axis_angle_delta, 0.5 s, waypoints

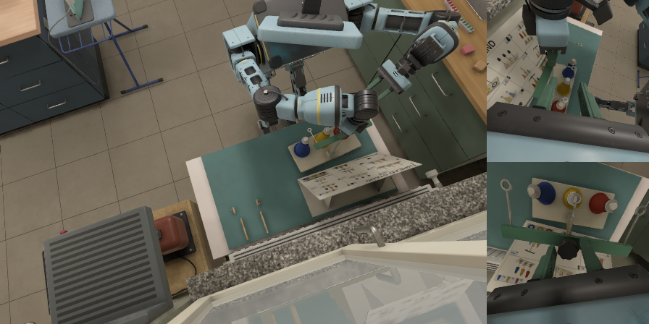R 542 0 1053, 0 -2 -100, -45 89 -2, 42. L 470 105 1129, 13 -75 -65, -99 -17 0, 38. Base. Camera 826 -434 2037, -30 3 -95, 34 94 -7

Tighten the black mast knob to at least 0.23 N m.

right position: 0.0 0.0 0.0; rotation: 0.03 -0.04 1.00 2.4; gripper: 0.5
left position: 0.0 0.0 0.0
base: 0.0 0.0 0.0
